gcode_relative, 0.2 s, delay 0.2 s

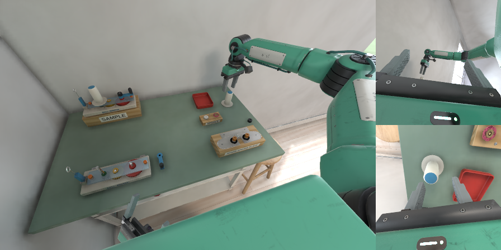R 691 -424 118, 2 1 -100, -28 96 0, 55. L 239 54 97, 48 -52 70, -80 -59 11, 110. Base. Head -17 48. Camera 128 -25 548, 64 -19 -75, -29 -96 0

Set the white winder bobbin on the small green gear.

T1 G91 G1 X0.3 Y-1.3 Z-0.2 A0.2 B0.1 C-0.4 S54.8
